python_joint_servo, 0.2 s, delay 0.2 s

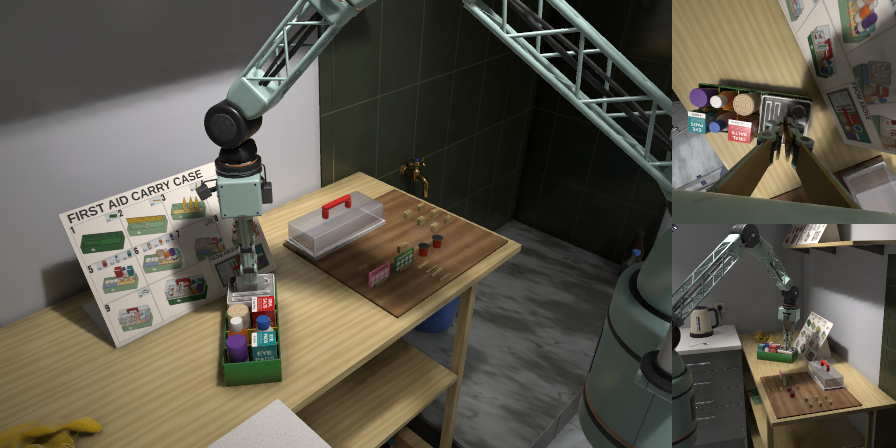R joints -33 47 92 5 43 156, 723 477 120, -6 4 -100, 80 -59 -7, 3. Torso joints 165. Camera -123 1015 847, 62 -58 -52, -69 -73 0
arm.servo_j([-0.578, 0.823, 1.600, 0.092, 0.748, 2.716])
arm.gripper.move(0.003)
torso.move(0.165)

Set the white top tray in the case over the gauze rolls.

arm.servo_j([-0.582, 0.827, 1.611, 0.073, 0.722, 2.730])
arm.gripper.move(0.000)
